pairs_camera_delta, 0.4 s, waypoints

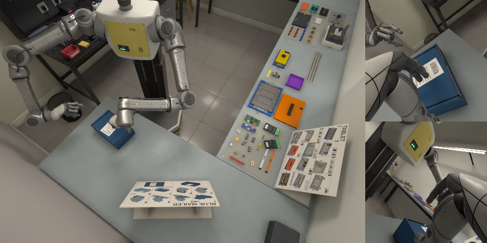R -635 -68 1113, 65 10 75, 65 -58 -49, 43, tips 12 10 130, 16 91 132, 7 47 80, -11 43 71. L -351 35 1054, 2 51 86, 87 41 -26, 80, tips 11 -3 134, 25 -99 136, 7 -100 135, -11 -43 71. Base. Camera 1092, 0 -49 -87

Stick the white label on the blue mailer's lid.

R: position x=+0 y=+0 z=+0 rotation rx=+0.0 ry=-0.1 rz=+0.0 grip=-1 thumb thumb_x=+0 thumb_y=+1 thumb_z=+0 index index_x=+0 index_y=+0 index_z=+0 middle middle_x=+0 middle_y=+0 middle_z=-1 ring ring_x=+0 ring_y=+0 ring_z=+0 | L: position x=+73 y=-2 z=-19 rotation rx=+0.3 ry=+0.3 rz=-0.1 grip=+1 thumb thumb_x=+0 thumb_y=+0 thumb_z=+0 index index_x=+0 index_y=+0 index_z=+0 middle middle_x=+0 middle_y=-1 middle_z=+1 ring ring_x=+0 ring_y=+0 ring_z=+0 | base forward=+0 left=+0 turn_left=+0.0
